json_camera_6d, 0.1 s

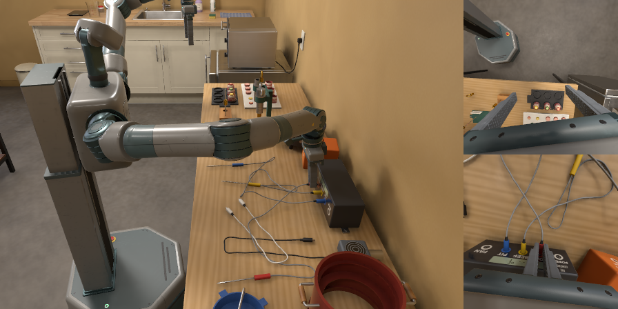R 290 100 1240, 13 83 55, -3 -55 84, 11. L -217 -589 1760, -1 84 55, -23 -53 81, 128. Base. Camera 814, 1 -84 -55
{"right": {"position": [0.290, 0.100, 1.240], "rotation": [-0.991, 0.124, 0.049, -0.027, -0.547, 0.837], "gripper": 0.011}, "left": {"position": [-0.217, -0.589, 1.760], "rotation": [-0.972, 0.119, -0.202, -0.234, -0.533, 0.813], "gripper": 0.128}, "base": [0.000, 0.000, 0.000]}

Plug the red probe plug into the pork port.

{"right": {"position": [0.302, 0.101, 1.240], "rotation": [-0.989, 0.135, 0.057, -0.026, -0.547, 0.837], "gripper": 0.000}, "left": {"position": [-0.216, -0.589, 1.761], "rotation": [-0.972, 0.119, -0.202, -0.234, -0.533, 0.813], "gripper": 0.128}, "base": [0.000, 0.000, 0.000]}
